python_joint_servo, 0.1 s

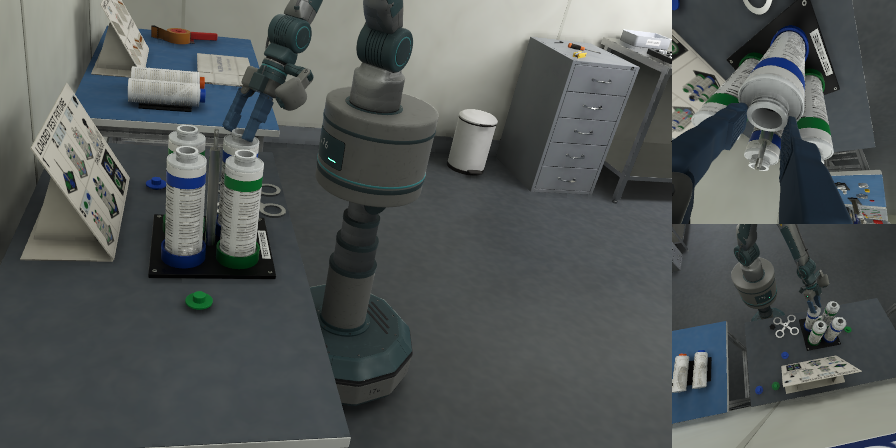R joints -26 23 122 1 7 0, 536 248 1038, 43 21 -88, -44 90 0, 44. Torso joints 254. Base. Camera 1080 1515 1584, -48 -74 -48, -87 47 15
arm.servo_j([-0.455, 0.394, 2.128, 0.009, 0.121, -0.003])
arm.gripper.move(0.044)
torso.move(0.254)
base.move(0.000, 0.000, 0.000)

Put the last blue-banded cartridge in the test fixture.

arm.servo_j([-0.454, 0.397, 2.128, 0.009, 0.121, -0.004])
arm.gripper.move(0.062)
